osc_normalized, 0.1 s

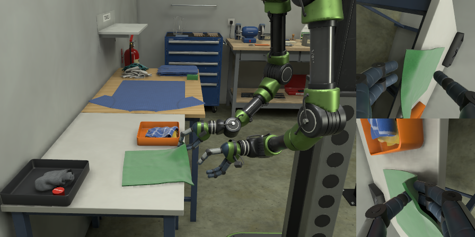R 448 -111 38, 76 -1 -65, -65 0 -76, 0, tips 0 -7 146, 12 5 147, -12 6 148. L 356 98 48, 82 8 -57, 54 25 81, 57, tips 0 38 146, 12 -36 147, -12 -36 147. Base. Camera 463 1200 686, 0 -93 -37, -100 -1 1

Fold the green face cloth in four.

[0.000, 0.000, 0.000, 0.000, 0.000, 0.000, 1.00, 0.000, 0.000, 0.000, 0.000, 0.000, 0.000, 0.000, 0.000, 0.000, -0.006, -0.009, -0.058, 0.039, 0.005, -0.031, 0.11, 0.000, 0.000, 0.000, 0.000, 0.000, 0.000, 0.000, 0.000, 0.000, 0.000, 0.000, 0.000]
